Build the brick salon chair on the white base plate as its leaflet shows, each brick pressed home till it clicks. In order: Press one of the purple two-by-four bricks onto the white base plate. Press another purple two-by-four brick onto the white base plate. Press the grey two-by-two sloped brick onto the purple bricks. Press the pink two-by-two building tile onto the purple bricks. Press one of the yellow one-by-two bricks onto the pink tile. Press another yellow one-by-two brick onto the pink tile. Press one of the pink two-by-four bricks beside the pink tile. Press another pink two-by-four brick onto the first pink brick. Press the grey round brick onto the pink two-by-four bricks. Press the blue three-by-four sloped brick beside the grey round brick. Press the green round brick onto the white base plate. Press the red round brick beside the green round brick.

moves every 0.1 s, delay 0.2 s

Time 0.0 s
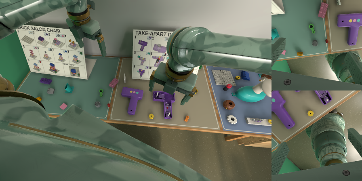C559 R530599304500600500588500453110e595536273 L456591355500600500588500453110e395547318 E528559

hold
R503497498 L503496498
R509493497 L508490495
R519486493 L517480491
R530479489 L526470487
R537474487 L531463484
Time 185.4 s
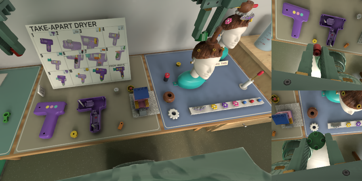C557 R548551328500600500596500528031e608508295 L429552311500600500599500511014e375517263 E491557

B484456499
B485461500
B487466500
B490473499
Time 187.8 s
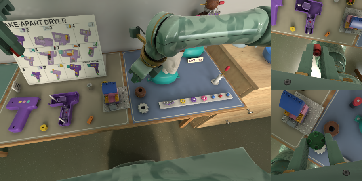C557 R500592322469592522559500581031e591538312 L429552311500600500599500511014e378517263 E491557

R479525496503491505500
R491518498
R498510499
hold
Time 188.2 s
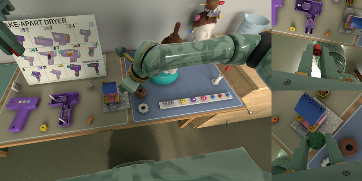C557 R489603320458588522545500589031e585552313 L429552311500600500599500511014e378517263 E491557

R500500500
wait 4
R501499500
hold
hold
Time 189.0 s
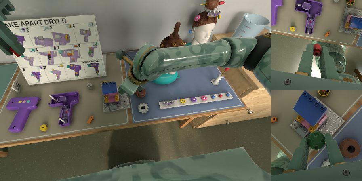C557 R488605320458588522545500589031e584554313 L429552311500600500599500511014e378517263 E491557

hold
R502508498500499501500
R504517497
R504527498
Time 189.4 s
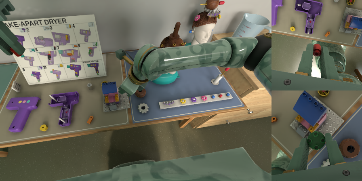C557 R489605320458588522545500589031e584554313 L429552311500600500599500511014e378517263 E491557

R502533499
R500537499
R500537499
R501531499
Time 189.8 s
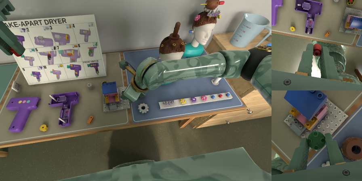C557 R490618319457588521545500589031e586561310 L429552311500600500599500511014e378517263 E491557

R501521499
R500511499
hold
hold
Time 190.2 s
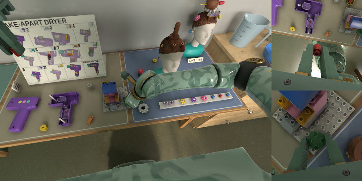C557 R490629319457588521545500589031e585569307 L429552311500600500599500511014e378517263 E491557

hold
R500500500
R500502500
R500504500
R500505500
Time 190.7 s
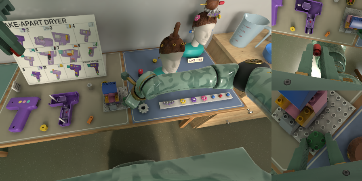C557 R490630319457588521545500589031e585570307 L429552311500600500599500511014e378517263 E491557

R500506500
R500508500500500499500
R500511500
R500514499
